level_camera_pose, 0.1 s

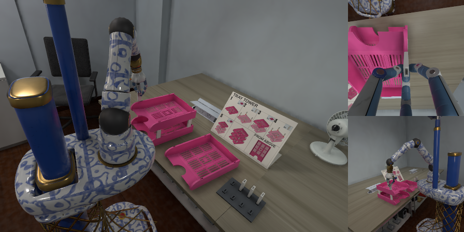R -150 592 1101, 15 99 8, -7 -7 99, 5, tips 0 -11 146, 11 7 146, -7 4 145. Base. Camera 822, 5 56 83, 100 -10 0
R463648525515599508493493599005t500500500i500500500m500500500 B500500500

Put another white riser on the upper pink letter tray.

R463649525515599508493493599000t500507496i494491495m503498498
